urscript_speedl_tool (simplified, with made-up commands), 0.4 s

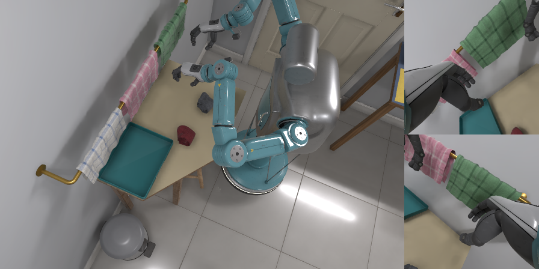R 95 1056 884, -25 95 -21, -95 -21 21, 44, tips 15 17 124, 21 76 125, 4 76 125. L 33 1022 676, -19 98 8, 91 21 -35, 43, tips 15 -18 124, 21 -76 125, 4 -76 125. Base. Camera 2213, 9 91 40, 100 -10 0

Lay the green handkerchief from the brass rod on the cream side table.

right: speedl(in_tool([0.002, 0.022, -0.178, -0.33, -0.50, 0.15]), a=5)
right: rq_move(139)
right: set_thumb([0.000, 0.000, 0.000])
right: set_index([0.000, 0.000, 0.000])
right: set_middle([0.000, 0.000, 0.000])
left: speedl(in_tool([0.054, -0.065, -0.142, 0.10, 0.00, 0.02]), a=5)
left: rq_move(140)
left: set_thumb([0.000, 0.000, 0.000])
left: set_index([0.000, 0.000, 0.000])
left: set_middle([0.000, 0.000, 0.000])
set_base([0.000, 0.000, 0.000])
